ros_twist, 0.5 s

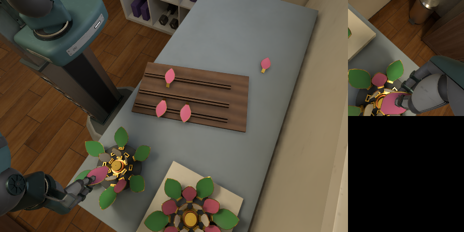R 469 -366 207, 2 60 -80, -3 -80 -60, 0, tips 15 41 124, 21 55 125, 4 54 125. Base. Camera 701 -266 710, -21 32 -92, 89 46 -4

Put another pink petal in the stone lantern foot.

twist: {linear: {x: -0.053, y: -0.111, z: -0.122}, angular: {x: -0.01, y: 0.01, z: -0.02}}
gripper: {position: 0.000}
thumb: {thumb_x: 0.000, thumb_y: 0.000, thumb_z: 0.000}
index: {index_x: 0.000, index_y: 0.000, index_z: 0.000}
middle: {middle_x: 0.000, middle_y: 0.000, middle_z: 0.000}
cmd_vel: {linear: {x: 0.000, y: 0.000}, angular: {z: 0.000}}
